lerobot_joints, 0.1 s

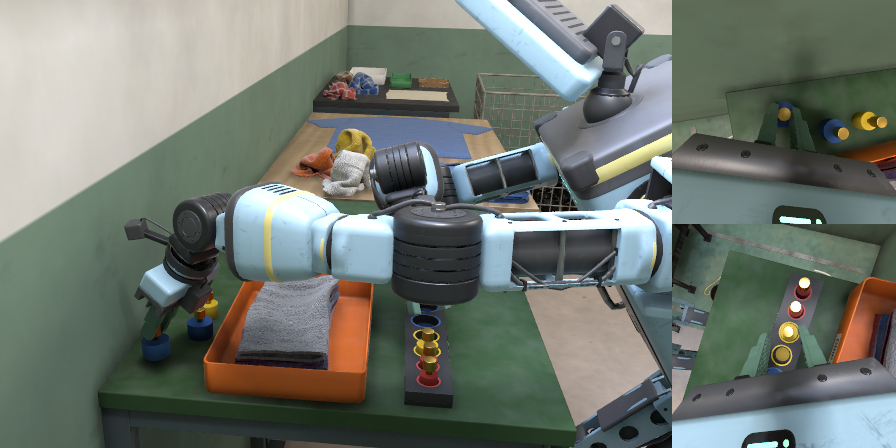R joints 102 -5 -65 90 86 -90 147, 384 171 92, -27 43 -86, 84 54 0, 40. L joints 125 28 -98 53 -88 56 8, 774 251 58, 48 -16 -86, -31 -95 0, 17. Torso joints 336. Base. Camera 395 1073 530, 13 -93 -33, -99 -15 2
{"right_j1.pos": 102.5, "right_j2.pos": -4.8, "right_j3.pos": -64.7, "right_j4.pos": 90.1, "right_j5.pos": 86.3, "right_j6.pos": -90.3, "right_j7.pos": 146.8, "right_grip.pos": 36, "left_j1.pos": 124.6, "left_j2.pos": 28.4, "left_j3.pos": -98.4, "left_j4.pos": 53.5, "left_j5.pos": -87.8, "left_j6.pos": 55.7, "left_j7.pos": 7.7, "left_grip.pos": 15, "t1.pos": 336.0, "forward.pos": 0.0, "left.pos": 0.0, "turn_left.pos": 0.0}

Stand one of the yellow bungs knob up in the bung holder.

{"right_j1.pos": 103.0, "right_j2.pos": -1.2, "right_j3.pos": -63.1, "right_j4.pos": 94.8, "right_j5.pos": 87.8, "right_j6.pos": -92.6, "right_j7.pos": 149.0, "right_grip.pos": 39, "left_j1.pos": 127.3, "left_j2.pos": 29.4, "left_j3.pos": -97.7, "left_j4.pos": 55.5, "left_j5.pos": -87.5, "left_j6.pos": 58.5, "left_j7.pos": 8.4, "left_grip.pos": 0, "t1.pos": 336.1, "forward.pos": 0.0, "left.pos": -0.2, "turn_left.pos": 0.0}
